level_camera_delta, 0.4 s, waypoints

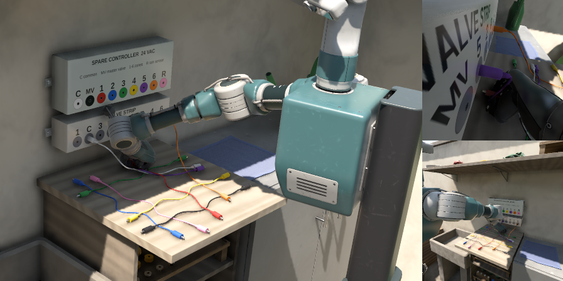R -156 869 1861, -29 88 37, 78 0 62, 1, tips 18 36 105, 18 59 106, 6 44 64, -10 41 57, -21 40 52. Base. Camera 864, 3 38 92, 100 -9 0

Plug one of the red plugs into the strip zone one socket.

R505492492500498499499t501518490i504483490m500501499r499502499l500501499 B500500500
